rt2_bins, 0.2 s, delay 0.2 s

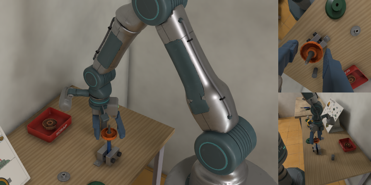R 479 40 119, 0 0 -100, 72 69 0, 67. Base. Camera -382 804 1168, 54 -59 -60, -71 -70 5

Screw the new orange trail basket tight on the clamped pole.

0 118 129 128 129 127 217 65 128 128 128
